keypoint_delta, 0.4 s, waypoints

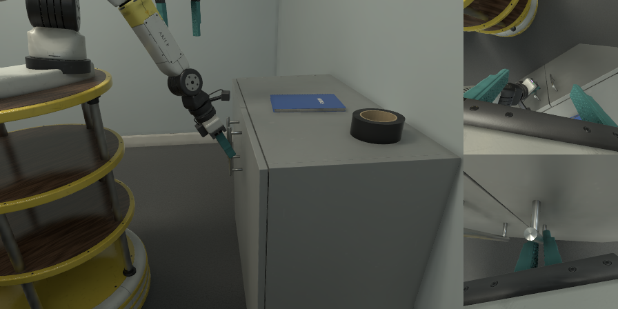R -17 442 921, 44 88 15, 33 0 -94, 12. L -151 101 1023, 0 100 0, 66 0 75, 110. Camera 1114, -1 44 90, 100 2 0

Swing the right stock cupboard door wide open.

R372501417473499525480499555 L518578470557486464497512544
